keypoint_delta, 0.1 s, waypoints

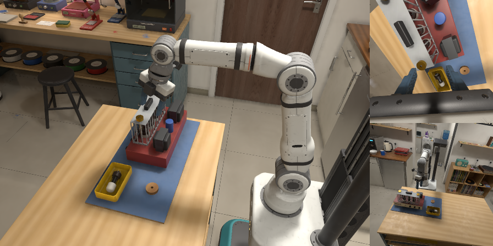R -103 591 780, -24 97 6, 80 23 -56, 59. Base. Camera 1698, 1 65 76, 100 -2 0

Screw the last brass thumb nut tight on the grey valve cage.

R562488487460472513470503502 B501500500
